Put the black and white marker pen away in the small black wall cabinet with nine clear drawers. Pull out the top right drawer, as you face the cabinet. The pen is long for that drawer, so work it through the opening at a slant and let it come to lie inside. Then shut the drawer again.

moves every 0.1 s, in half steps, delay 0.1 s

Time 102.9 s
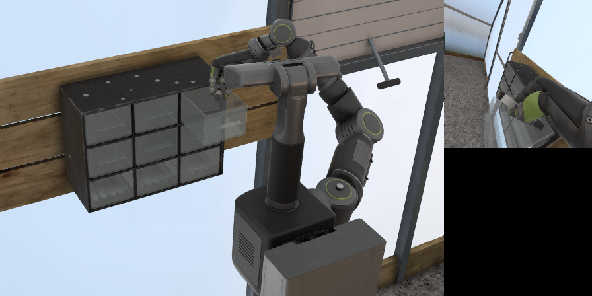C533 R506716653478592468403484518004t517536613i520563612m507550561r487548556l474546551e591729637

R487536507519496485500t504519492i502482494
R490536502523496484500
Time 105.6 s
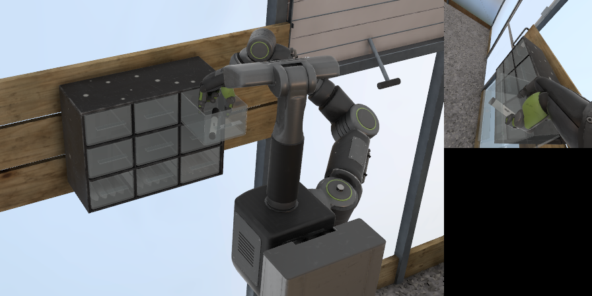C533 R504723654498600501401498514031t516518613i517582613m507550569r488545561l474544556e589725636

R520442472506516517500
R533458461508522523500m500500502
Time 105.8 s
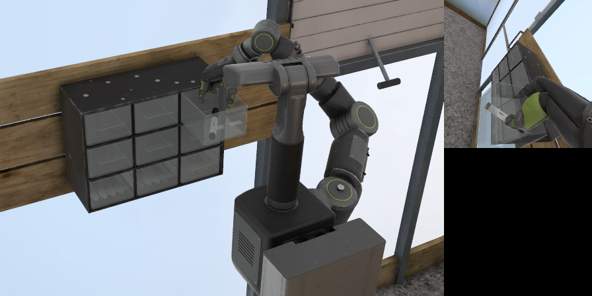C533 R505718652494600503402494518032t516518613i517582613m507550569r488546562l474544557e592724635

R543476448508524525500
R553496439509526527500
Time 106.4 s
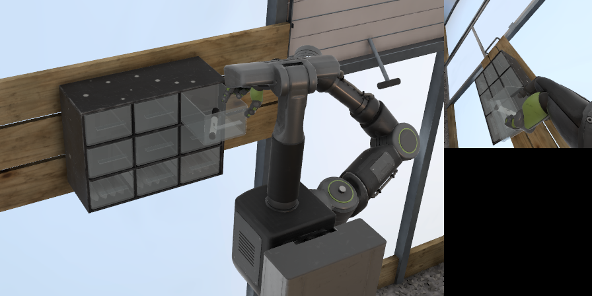C533 R521720636468593518417463543032t516518613i517583613m507550571r488546563l474544557e619734618

R500550502502508508500
R485536522501504506500
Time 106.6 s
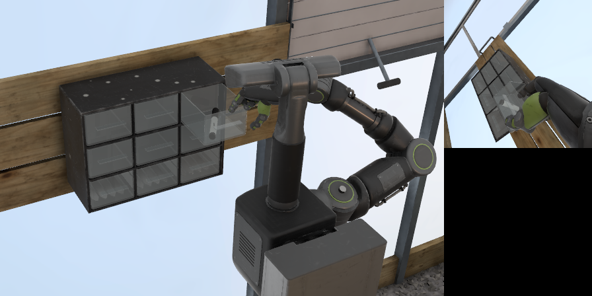C533 R522724636466592520420460545032t516518613i517583613m507550571r488546563l474544557e623736614

R476520535503502505500
R470512547504502507500
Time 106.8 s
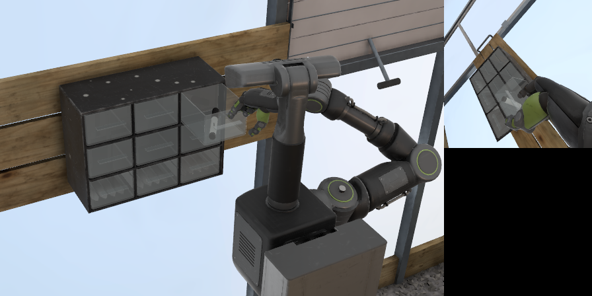C533 R519727640463591522422458545032t516518613i517582613m507550571r488546563l474544558e623737613

R464508554507504511500
R460508562510504516500
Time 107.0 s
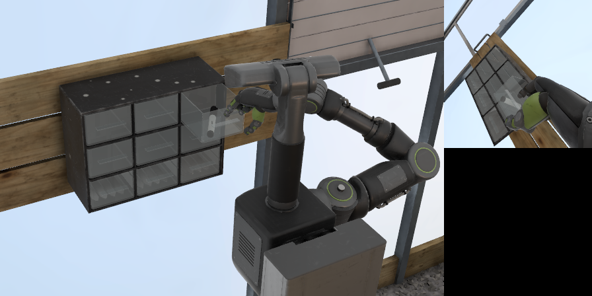C533 R516728645460589524424454545032t516518613i517582613m507550571r488546563l474544558e622737615

R458508562511504518500i499500500
R460508562511504518500
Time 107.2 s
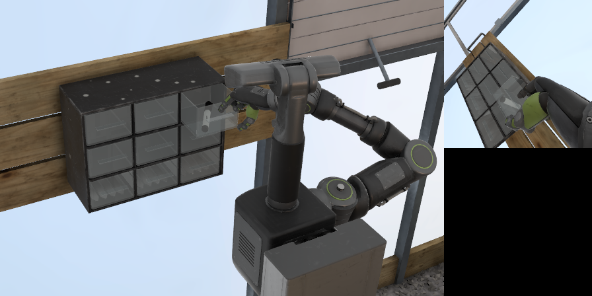C533 R513729651457586527426449545032t516518613i517582613m507550571r488546563l474544558e620737617

R463506557510504516500
R470504547509504512500
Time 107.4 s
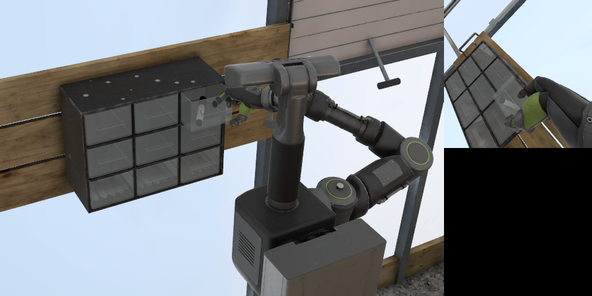C533 R509730657452582530430443544032t516518613i517582613m507550571r488546563l474544558e619737619

R477502533506504509500
R485500520i500501500
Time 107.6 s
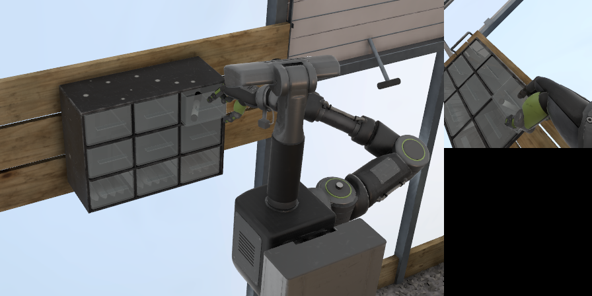C533 R505730663449579533434439543032t516518613i517582613m507550571r488546563l474544558e617737621

R489500515
R492498510e490506511
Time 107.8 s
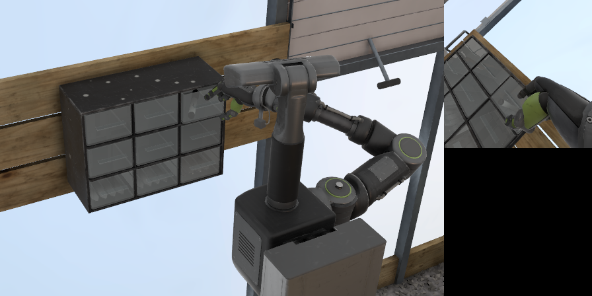C533 R504730664448579534434438543032t516518613i517582613m507550571r488546563l474544558e616737622

R493498506
hold
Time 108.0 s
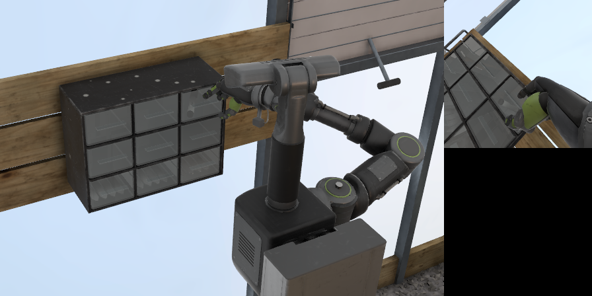C533 R504730665448579534434438543032t516518613i517581613m507550571r488546563l474544558e615738623

hold
hold
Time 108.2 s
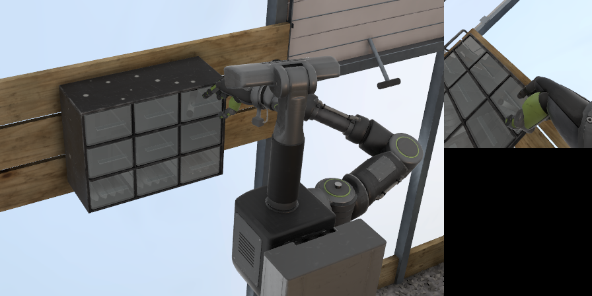C533 R504730665448579534434438543031t516518613i517581613m507550571r488546563l474544558e615738623

hold
R503496497i499502500
R508490492
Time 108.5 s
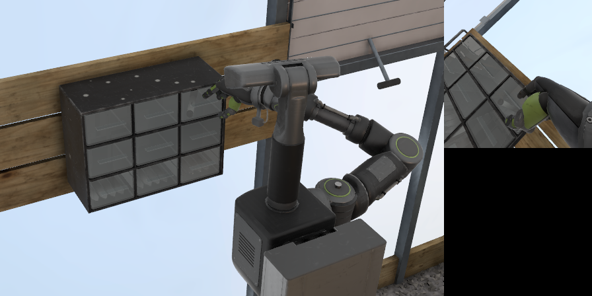C533 R505729665448579534434438543032t516518613i517582613m507550571r488546563l474544558e616738622

R519480485
R528472479
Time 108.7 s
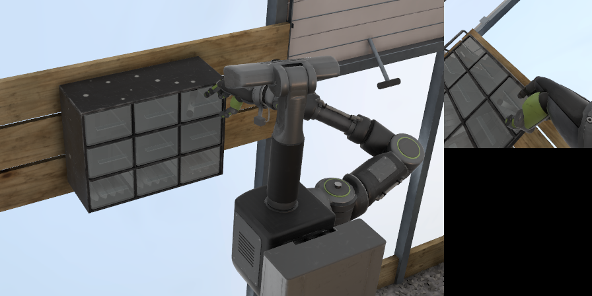C533 R507727664448579534434438543032t516518613i517582613m507550571r488546563l474544558e617738621

R534464473i500501500
R538464472i500501500
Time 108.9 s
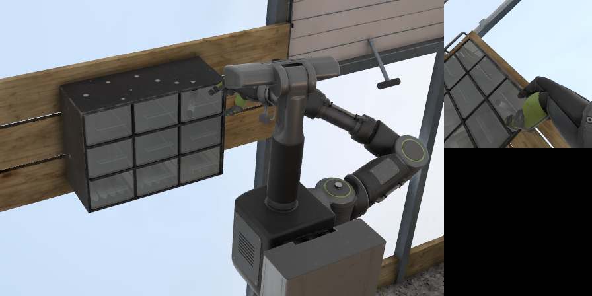C533 R510724662448578534434438543032t516518613i517582613m507550571r488546563l474544558e619738619

R537466474i500501500
R531470476i500499500
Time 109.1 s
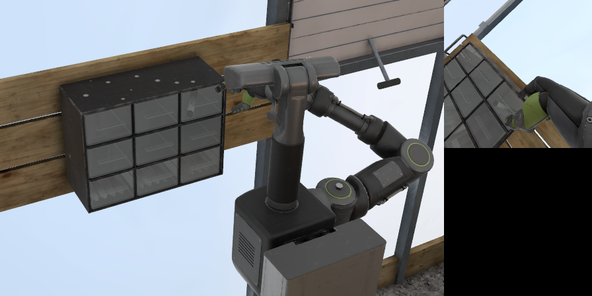C533 R515720658448578534434438543032t516518613i517583613m507550571r488546563l474544558e621738616

R520478483i500499500
R512484489
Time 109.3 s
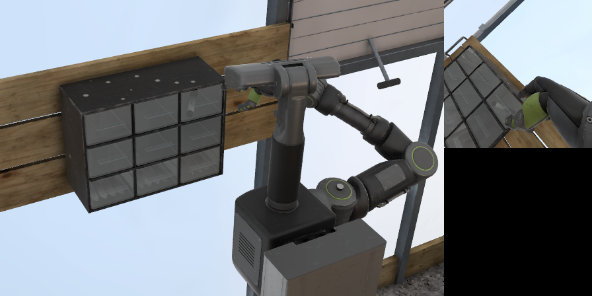C533 R517718657448578534434438543032t516518613i517582613m507550571r488546563l474544558e623738614

R505492495
Ri500501500
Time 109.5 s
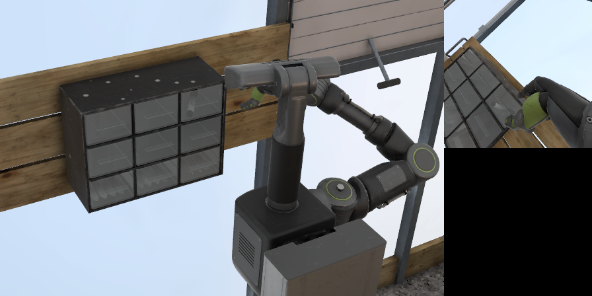C533 R518717656448579534434438543032t516518613i517582613m507550571r488546563l474544558e623738614

hold
hold
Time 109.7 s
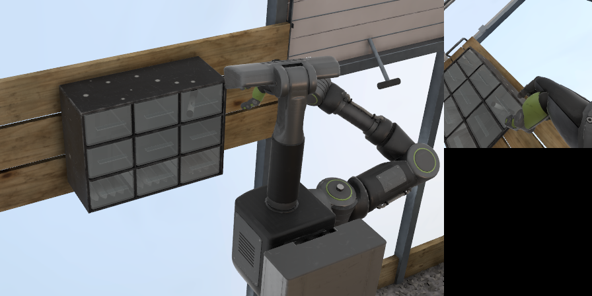C533 R518717656448579534434438543032t516518613i517583613m507550571r488546563l474544558e623738614

hold
hold
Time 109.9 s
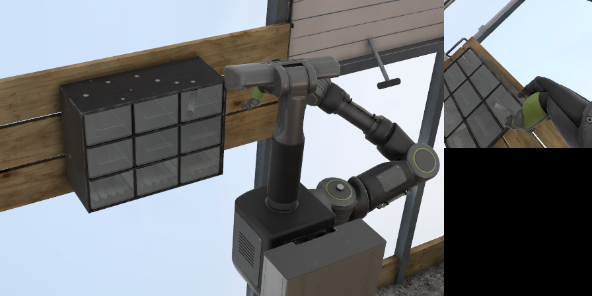C533 R518717656448579534434438543032t516518613i517583613m507550571r488546563l474544558e623738614

hold
hold
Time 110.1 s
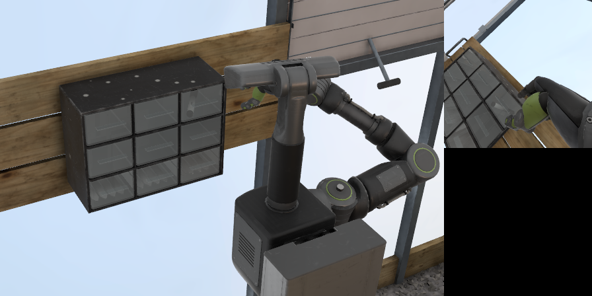C533 R518717656448579534434438543032t516518613i517583613m507550571r488546563l474544558e623738614

hold
hold
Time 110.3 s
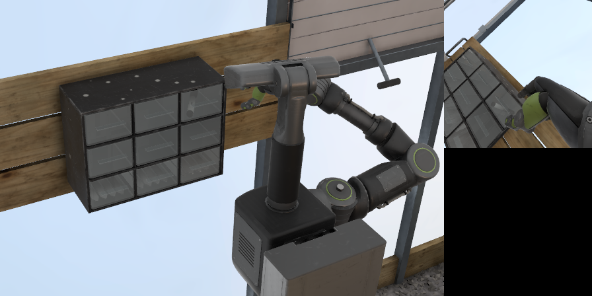C533 R518717656448579534434438543032t516518613i517583613m507550571r488546563l474544558e623738614

done
